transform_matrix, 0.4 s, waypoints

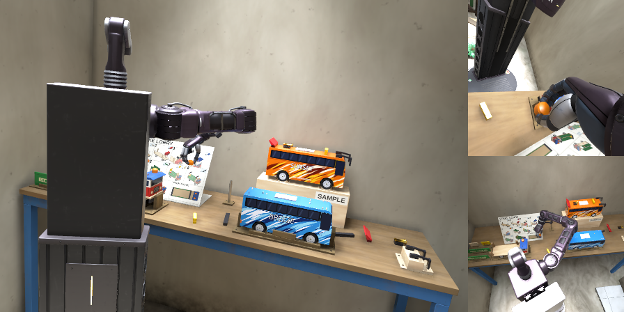R 425 -250 1016, 0 -1 -100, -36 93 -1, 19, tips 12 24 104, 20 56 105, 5 55 105, -9 36 47, -18 36 43. Base. Camera -1019 -207 1358, 97 -15 -20, -13 -99 11
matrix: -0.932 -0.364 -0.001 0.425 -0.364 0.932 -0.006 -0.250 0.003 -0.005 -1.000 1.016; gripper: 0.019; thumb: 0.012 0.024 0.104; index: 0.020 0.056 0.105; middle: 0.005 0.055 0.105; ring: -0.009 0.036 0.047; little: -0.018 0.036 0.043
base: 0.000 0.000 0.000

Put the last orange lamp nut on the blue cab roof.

matrix: -0.932 -0.363 -0.001 0.425 -0.363 0.932 -0.004 -0.252 0.002 -0.003 -1.000 1.015; gripper: 0.004; thumb: 0.014 0.039 0.099; index: 0.019 0.049 0.103; middle: 0.005 0.047 0.102
base: -0.003 0.008 0.025
